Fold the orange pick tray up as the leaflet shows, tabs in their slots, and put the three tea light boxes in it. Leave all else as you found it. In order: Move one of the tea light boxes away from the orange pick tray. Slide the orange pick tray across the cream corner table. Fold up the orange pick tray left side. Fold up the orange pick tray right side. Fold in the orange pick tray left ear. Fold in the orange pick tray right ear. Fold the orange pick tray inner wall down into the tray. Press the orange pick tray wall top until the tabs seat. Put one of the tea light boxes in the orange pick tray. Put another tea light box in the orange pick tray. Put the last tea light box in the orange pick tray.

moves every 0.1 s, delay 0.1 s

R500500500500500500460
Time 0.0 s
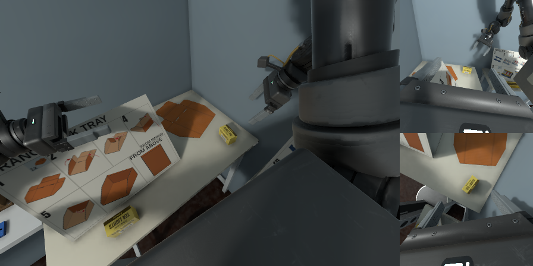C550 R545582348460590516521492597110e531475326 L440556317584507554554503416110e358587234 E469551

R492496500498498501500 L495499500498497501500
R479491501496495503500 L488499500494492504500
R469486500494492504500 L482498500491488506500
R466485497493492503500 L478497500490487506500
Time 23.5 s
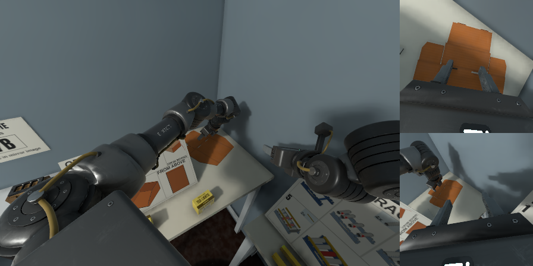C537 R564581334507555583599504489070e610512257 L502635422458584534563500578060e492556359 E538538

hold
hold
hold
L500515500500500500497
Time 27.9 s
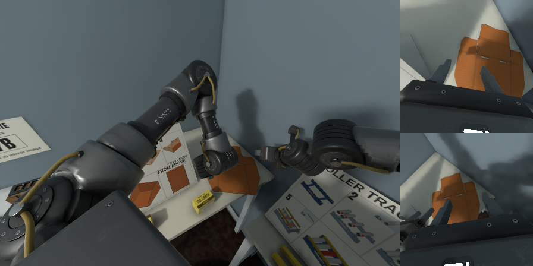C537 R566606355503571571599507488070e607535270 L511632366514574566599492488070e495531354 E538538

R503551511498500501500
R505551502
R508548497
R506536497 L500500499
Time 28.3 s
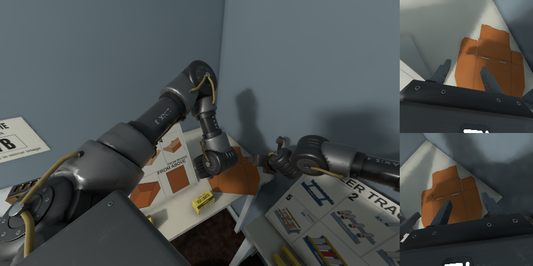C537 R567626360502573568599508488070e607550272 L511633366514574566599492488070e495532354 E538538

R504519497
hold
hold
hold
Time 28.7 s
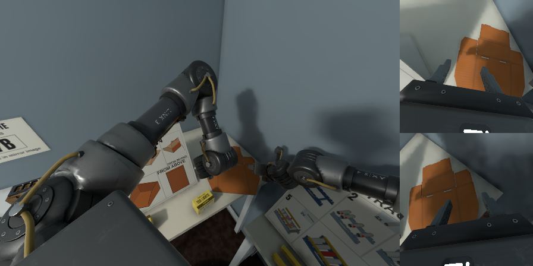C537 R568633359502573569599508488070e608553272 L511633366514574566599492488070e496532354 E538538

R499512501500499500500 L501512498500498500500
R498524503500497500500 L502524497500497500500
R499529502 L502528497
R500523502 L501524499500499500500
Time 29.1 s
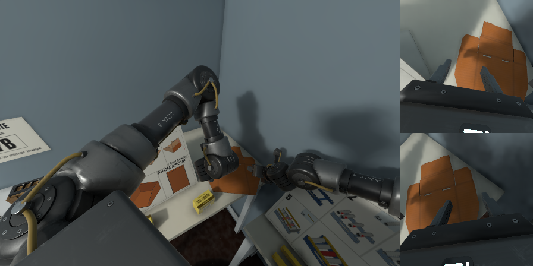C537 R568639359501573569599508490070e607559272 L512639365512574566599492490070e499539354 E538538

R499521500e496511502 L500521498
R498518500e496510502 L500519499
R499511500 L500512500
R500505500
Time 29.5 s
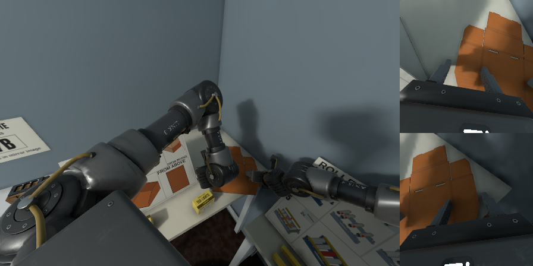C537 R568646360501573569599508491070e605563273 L512647365512574566599492491069e501546354 E538538

R500503501500499500500
hold
hold
R495501502 L506502499
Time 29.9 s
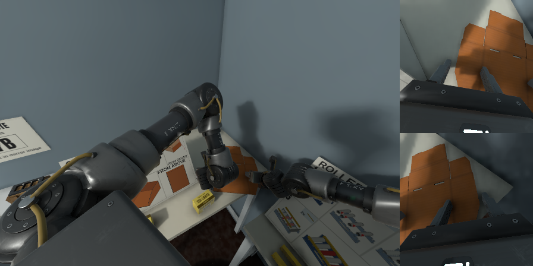C537 R568646360501572569599507491070e605563273 L512647365512573567599493491069e501546354 E538538

R489500502 L512501499
R484500502 L518500498
R485499502 L519500499
R485498502 L517498499
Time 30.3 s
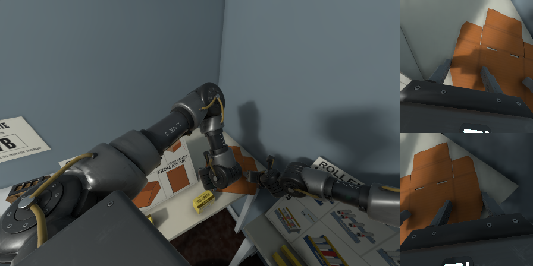C537 R565646360502573569599506490073e603563274 L515647364510574567599494491073e504545352 E538538

R481496502 L518496499
R478493501 L517493498
R477490500 L517490497
R477489500 L516488497e502487497
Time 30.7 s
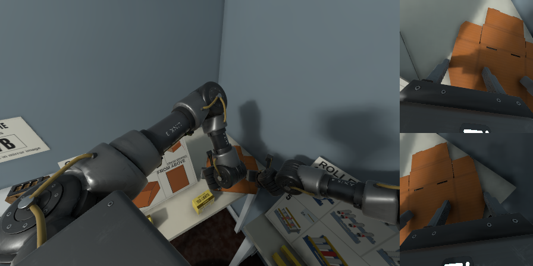C537 R565645360506573568599503488078e601561275 L517646364507574567600497493078e504544351 E538538

R477489500 L516488497
R479492500 L515489497
R480495500 L514493497
R481499500 L513496498
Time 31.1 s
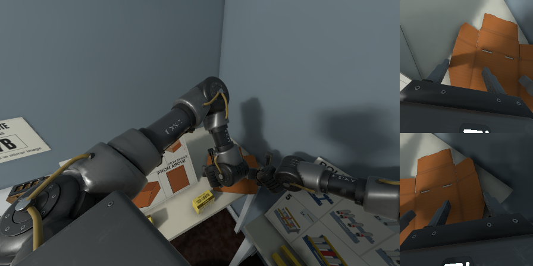C537 R564641361506572569599502489077e601559276 L518642365507574567600497492076e505540351 E538538

L512499498499501494504
hold
hold
L511502498498502495500
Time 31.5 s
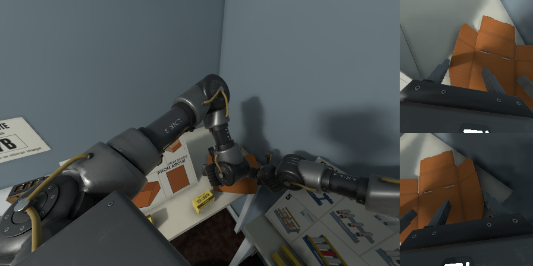C537 R564640361506572569599502489076e601558276 L518640365508573568600496493076e505539351 E538538

hold
hold
hold
hold
R499506499 L496503499
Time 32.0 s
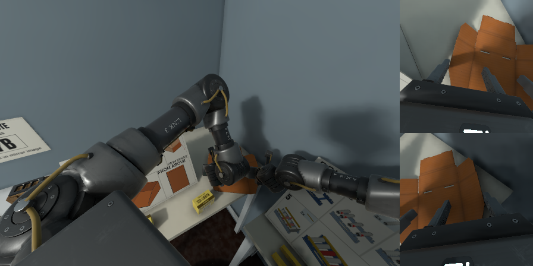C537 R564640361506572569599502489076e601558276 L518640365508574567600497492076e504539351 E538538

R512508497 L483506500
R513516498 L483514501
R506518500 L493518502
R495515500 L505514499
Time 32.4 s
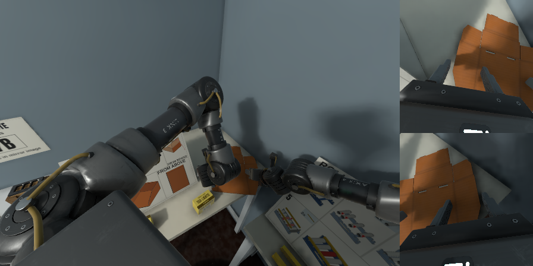C537 R567645360501573569599507491070e605562273 L513645364512574566599492491070e501544353 E538538

R489505500 L512505499
R488497500 L512498498
R490493500 L510494498
R488490500 L510489498
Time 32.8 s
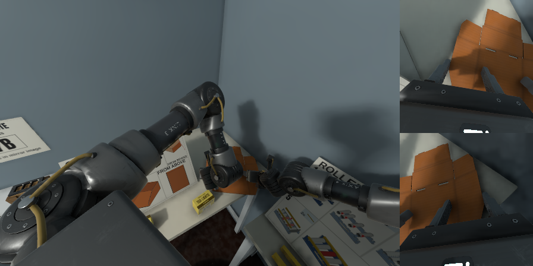C537 R565645360502573569599506490073e604563274 L516646364511574566599493492074e503544353 E538538

R487488500 L511487499
R485487500 L512486499
R484487501500498502506 L514486499500501498506
R483487501 L515486498
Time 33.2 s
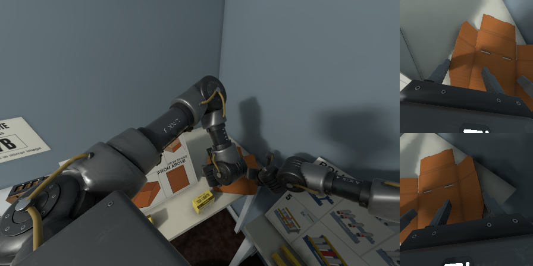C537 R563640360503572569599506490073e603559275 L518640364510574567600494492074e503539352 E538538

R483489501500498502490 L515488498
R486492501e495492504 L511494499
R490496501499499502473 Le501495498
R495499501499499500500
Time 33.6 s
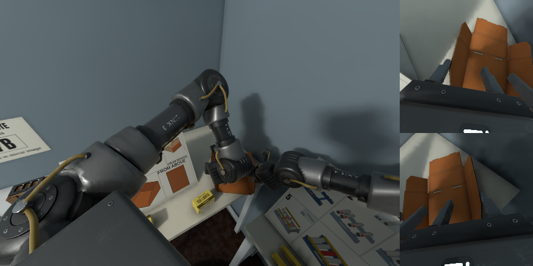C537 R558635361502572569599507491050e601556276 L521637364511574567599493491071e504536351 E538538

R496504500499499498474 L503500500
R499513499499500496500
R502522499499500495490 L502499500500500499505
R502527499500500496500 L501499501500502498500
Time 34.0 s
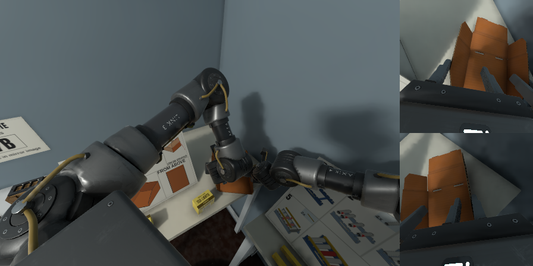C537 R559639361505573568600502491016e598558278 L522637364511574566599492491071e504535350 E538538

R500525499500499498484 L502499503500504498490
R497517499 L504498505501507498500
R493510500 L508498505501508497494
L509497507502508498500
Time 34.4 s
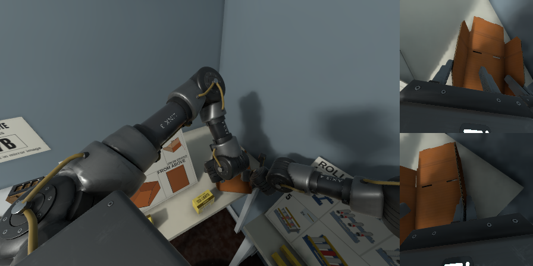C537 R559644361507572569600499490002e597562279 L523636366518573566598490484058e500535353 E538538

L509497507502507499500
hold
hold
L502500502
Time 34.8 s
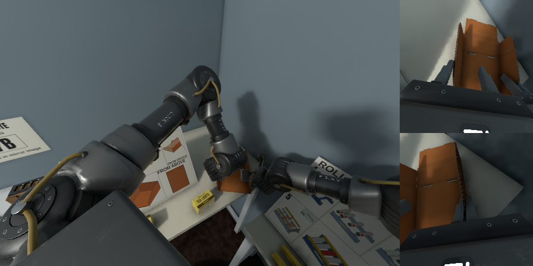C537 R559644361508572569599499490002e596562279 L525635367522571566597490478057e498535354 E538538

hold
hold
R496506499499499501500 L508500507500506498493e482505511
R498503499 L515500512502512497487e461512523
R498502499 L518500515503515496500e445520529
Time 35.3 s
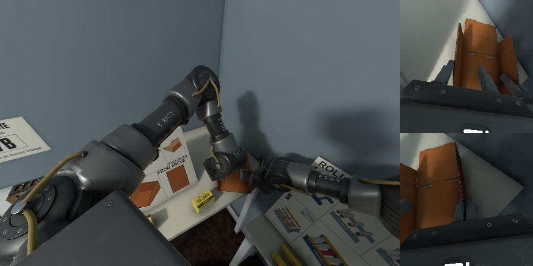C537 R559644361508572569599499489002e596562279 L527635368526571566596489474055e491537358 E538538

R499501499499499500500 L518500514503516495495e437525529
L519502512503517495500e429527526
L520504511504517496500e431531519
L521507509504517498500e442533511
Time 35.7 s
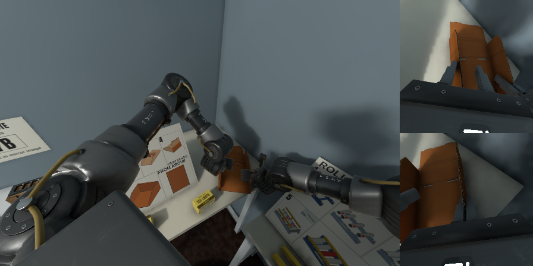C537 R560644361508572568599500488003e597562278 L534636373542567561588486454044e468547367 E538538

L518508506502516499500e453530506
R497501499 L501497505497512503500e458512504
R496501499 L481484506493508507500e460488501
R494501499 L468480507490505512500e468472499
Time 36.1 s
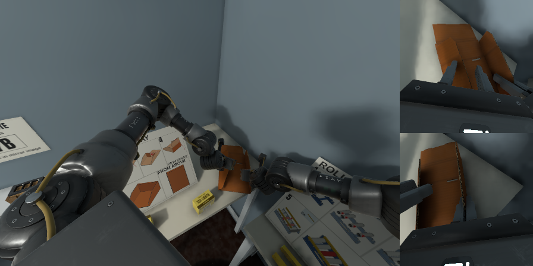C537 R559644361508572568599500488002e596562278 L536637375551568553579489439043e452552369 E538538

R493501500499498500500 L464483506489504515491e478469498
R492501501499498500500 L466486508489504516500e481469496
R492501501499498500500 L469487512488505516476
R493501501499498500500 L472493516488506516500
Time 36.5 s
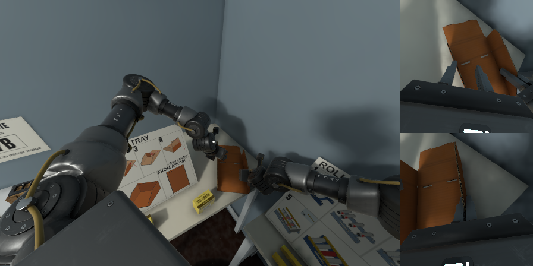C537 R556644361506573569600500491002e595562279 L523630379539583540576495436030e443540368 E538538

R493501501 L474499518488507516478
R494501501 L475502519488508515500
R494501501499499499500 L477503518488508515500
R495501501499498499500 L479504517488508515500
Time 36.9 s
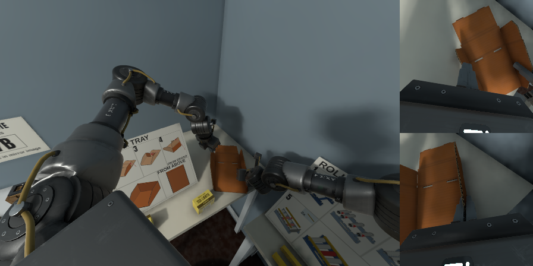C537 R554644361505573569600500492002e594562280 L513629386523595522570499429000e442536367 E538538

R495501501 L480506516488508515500
R495501501 L481511515488507514500
R495501501499499500500 L484518512490506513500e528514503
R495501501 L492530507493504509500e526522503
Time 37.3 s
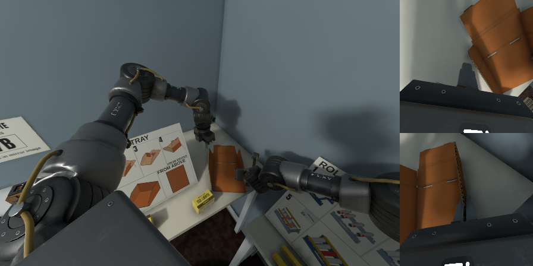C537 R551644362504573569600500494002e592562280 L505632392505600504562500422000e452538368 E538538

R496501501 L501539502
R497501501500499500500 L504529500500500501500
L503511500
hold
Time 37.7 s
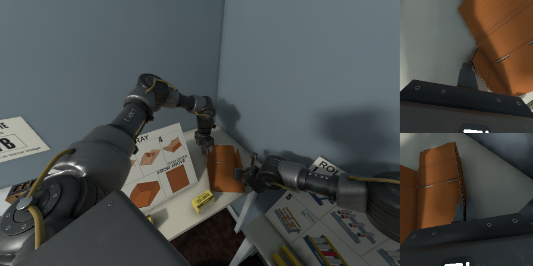C537 R550644362503573569600501495002e592562280 L505644393500600500560500420000e457545368 E538538

hold
hold
L514500502
L529500503500501500500
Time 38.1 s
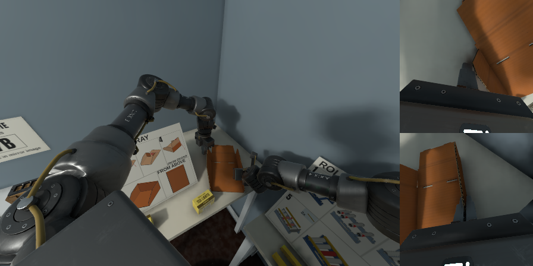C537 R550644362503573569600501495002e592562280 L505644393500600500560500420000e459545368 E538538

L538500498
L538501492
L533500482
L527499475
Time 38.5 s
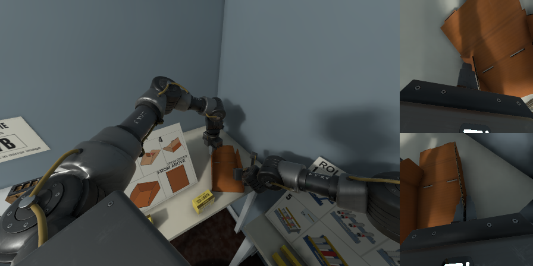C537 R550644362503573569600501495002e592562280 L519644392500600500560500420000e471546366 E538538

L515500468
L506500463
L492500463
L487499471500500499500
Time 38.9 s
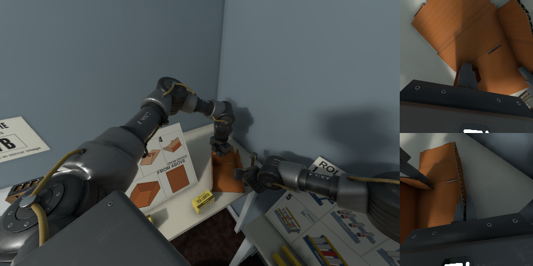C537 R550644362503573569600501495002e592562280 L524644379500600500559501420000e471546366 E538538

L498495496500501499500
R500501500 L516488523501502497500
L524481536504505493500e508487497
L522477535507508489500e493486500
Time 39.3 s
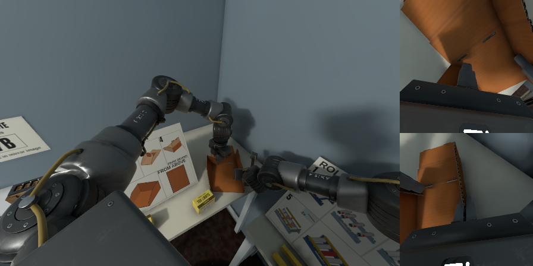C537 R550644362503573569600501495002e592562280 L526641380503600502558500419000e471543366 E538538

L522478523509508486500
L525482512510507484500
L529487504510506483500
L531487501509505483500
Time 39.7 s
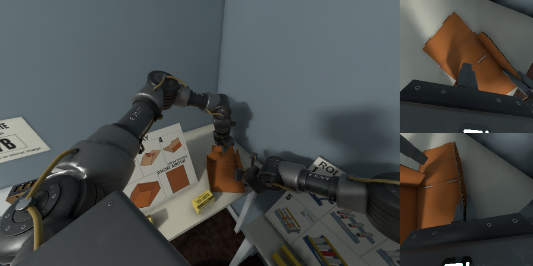C537 R550645362503573569600500495002e592563280 L536633388523597513549500413000e464541367 E538538

L532487500509505483500
L532488500508505484500
L540491501506504488500
L547497502504503493500
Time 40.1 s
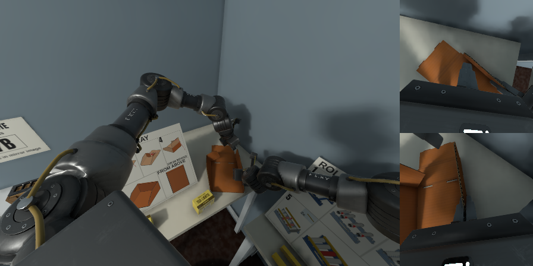C537 R550645362503573569600501495002e592563280 L548628388544587521543500410000e462544368 E538538

L539514501502501497500
L520530502
L496534505500501500500
L479526510499503500500
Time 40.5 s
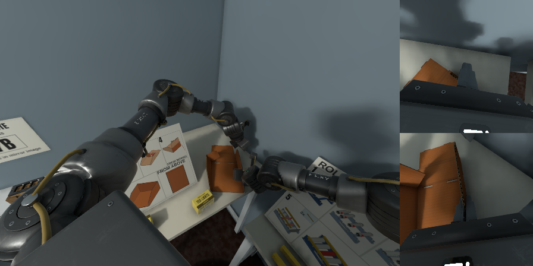C537 R550645362502573569600501495002e591563280 L560635389548585522541501409000e470551367 E538538

L467515509499505501500e473504505
Re499499501 L464507504499507501500e469497505
L465503492500507501500
L468504481500507502500
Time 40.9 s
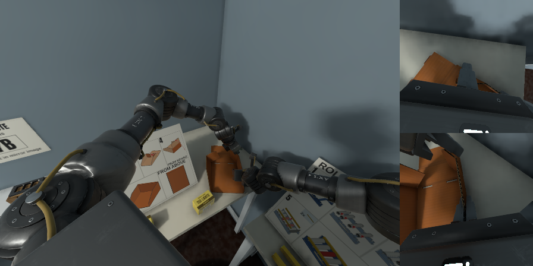C537 R550645362502573569600500496002e592562280 L549640391549586518534500406000e459552368 E538538

L477502470499507502500
L487502464499507502500
L499501462499508502500
L507502466499507502500
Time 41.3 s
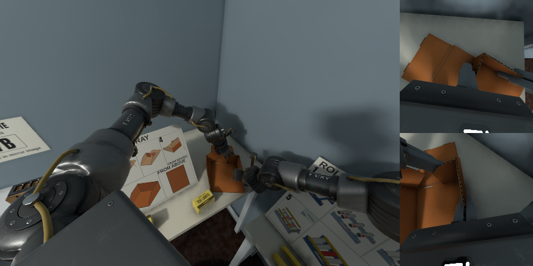C537 R550644362502573569600501496002e592562280 L541641379548587513525500403000e453550369 E538538

L501501488499498502500
L490498513499488502500
L484494531499482503500
L486492536498480504500e502488499
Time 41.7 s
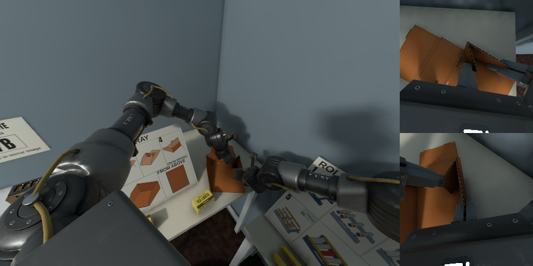C537 R550644362503573569600501495002e592562280 L539641378545588515532500405000e453549369 E538538

L490492535496480504500
L492493533495481503500
L492496530492482501500
L492498527490483500522
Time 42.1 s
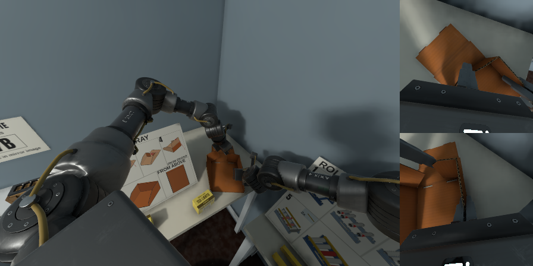C537 R550644362503573569600501495002e592562280 L535637391536591521556497417000e455547369 E538538

L492500525489483499500
L493499524490483499534
L493500523490483499500
L492500522489483498538
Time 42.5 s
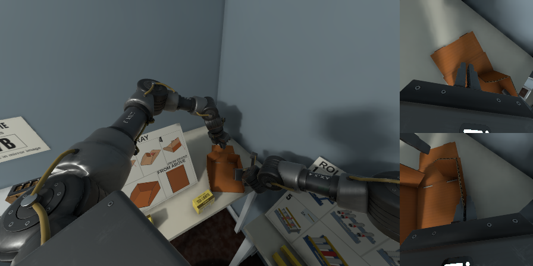C537 R550644362503573569600501495002e592562280 L532637401533593515574485434020e457549368 E538538

L490501521489483498500
L487502520489483499528
L486503519489483499500
L485503520489483499524
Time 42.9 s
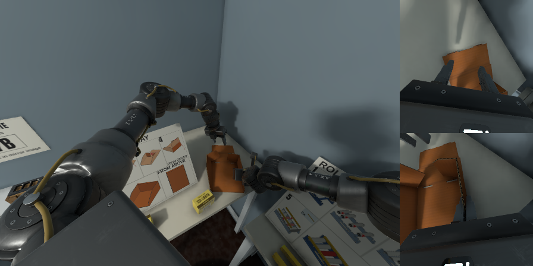C537 R550644362503573569600501495002e592562280 L528638409532594508586474456070e459551368 E538538

L485503519489483499500
L486503519490483499521
L486503518490484499500
L487503516491486499500
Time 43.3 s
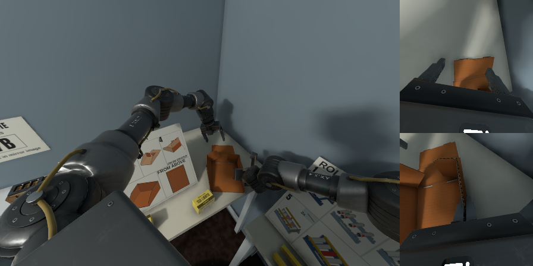C537 R550644362503573569600501495002e592562280 L522639417533594501593468482104e464555368 E538538

L493501510494491499500
hold
hold
hold
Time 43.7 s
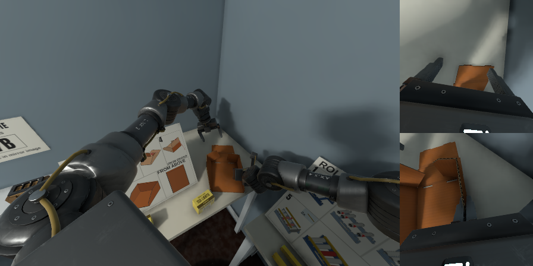C537 R550644362503573569600501495002e592562280 L519639421534594498594466495104e467557367 E538538

R500494499505500499500 L499500499
R499488497511500499500 L499500498
R499483495516500499500 L498499495500499500500
R499482493518500499500 L498497492
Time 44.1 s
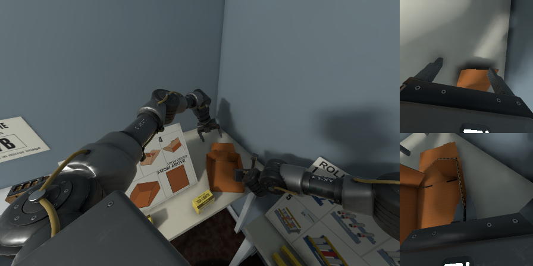C537 R550641361503564577600500495002e595562279 L519639419534594498594466495104e465556367 E538538

R499482493519500499500 L499496489
R500485493517500498500 L499495487
R501491495511500499500 L499492481
R501496498 L499488475
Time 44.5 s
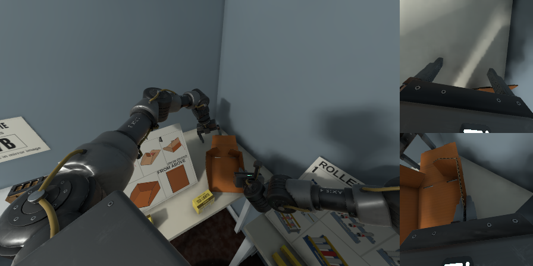C537 R549635358504547588600500495002e598561277 L518637414534594498594466495104e457554368 E538538

L498485470
L500486465
L500490464
L499493466500501502503e482492499
